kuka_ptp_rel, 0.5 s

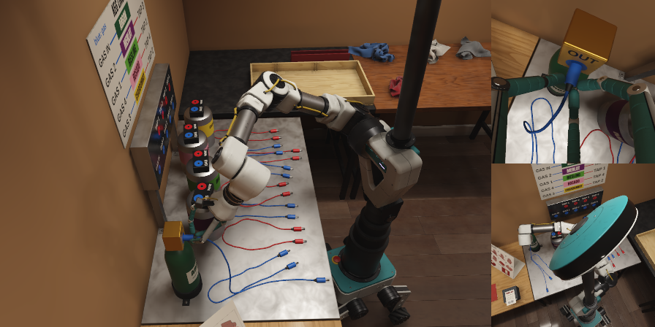R joints 130 6 -106 67 -90 83 -5, 728 54 295, 55 -18 -82, -42 -90 -8, 15, tips 0 -19 199, 5 10 197, -10 7 197. Torso joints 241. Base. Camera 769 677 1181, -22 -67 -70, -94 33 -2

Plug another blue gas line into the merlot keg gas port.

PTP_REL {A1 2.52, A2 -0.48, A3 4.41, A4 3.12, A5 10.52, A6 9.64, A7 27.99}
GRIP(36.0)
SET_thumb({thumb_x 0.0, thumb_y -6.5, thumb_z 0.6})
SET_index({index_x 14.0, index_y 2.8, index_z 2.2})
SET_middle({middle_x -10.1, middle_y 4.9, middle_z 1.9})
SET_base({forward 0.2, left 0.3, turn_left 0.02})
